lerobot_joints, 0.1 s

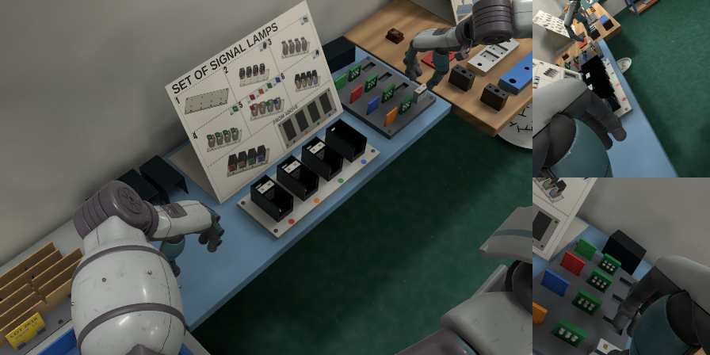R joints 73 81 -60 124 48 -57 54, 622 -387 89, -1 1 -100, 100 -1 -1, 27, tips 22 35 153, 30 82 154, 6 82 155. L joints 110 77 -88 105 122 -70 -71, 597 381 165, 1 0 -100, 1 100 0, 62, tips 21 -16 153, 30 -99 155, 5 -99 155. Torso joints 439. Base. Camera 62 722 1173, 44 -44 -78, -71 -71 0
{"right_j1.pos": 73.2, "right_j2.pos": 80.6, "right_j3.pos": -60.1, "right_j4.pos": 124.2, "right_j5.pos": 48.2, "right_j6.pos": -57.4, "right_j7.pos": 53.5, "right_grip.pos": 22, "right_thumb_x.pos": 21.6, "right_thumb_y.pos": 34.7, "right_thumb_z.pos": 152.9, "right_index_x.pos": 29.8, "right_index_y.pos": 81.7, "right_index_z.pos": 154.5, "right_middle_x.pos": 5.8, "right_middle_y.pos": 82.1, "right_middle_z.pos": 154.6, "left_j1.pos": 110.1, "left_j2.pos": 77.1, "left_j3.pos": -88.3, "left_j4.pos": 104.7, "left_j5.pos": 122.0, "left_j6.pos": -70.0, "left_j7.pos": -70.7, "left_grip.pos": 52, "left_thumb_x.pos": 21.1, "left_thumb_y.pos": -16.5, "left_thumb_z.pos": 153.0, "left_index_x.pos": 29.8, "left_index_y.pos": -99.2, "left_index_z.pos": 154.8, "left_middle_x.pos": 5.4, "left_middle_y.pos": -99.0, "left_middle_z.pos": 154.6, "t1.pos": 438.9, "forward.pos": 0.0, "left.pos": 0.0, "turn_left.pos": 0.0}

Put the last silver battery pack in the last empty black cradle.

{"right_j1.pos": 72.5, "right_j2.pos": 80.3, "right_j3.pos": -60.5, "right_j4.pos": 124.0, "right_j5.pos": 47.1, "right_j6.pos": -56.8, "right_j7.pos": 54.1, "right_grip.pos": 23, "right_thumb_x.pos": 21.6, "right_thumb_y.pos": 34.6, "right_thumb_z.pos": 153.0, "right_index_x.pos": 29.8, "right_index_y.pos": 81.6, "right_index_z.pos": 154.5, "right_middle_x.pos": 5.8, "right_middle_y.pos": 82.0, "right_middle_z.pos": 154.3, "left_j1.pos": 110.1, "left_j2.pos": 77.1, "left_j3.pos": -88.3, "left_j4.pos": 104.7, "left_j5.pos": 122.0, "left_j6.pos": -70.0, "left_j7.pos": -70.7, "left_grip.pos": 52, "left_thumb_x.pos": 21.3, "left_thumb_y.pos": -16.5, "left_thumb_z.pos": 152.9, "left_index_x.pos": 29.7, "left_index_y.pos": -99.4, "left_index_z.pos": 154.9, "left_middle_x.pos": 5.4, "left_middle_y.pos": -99.1, "left_middle_z.pos": 154.6, "t1.pos": 438.9, "forward.pos": 0.0, "left.pos": 0.0, "turn_left.pos": 0.0}
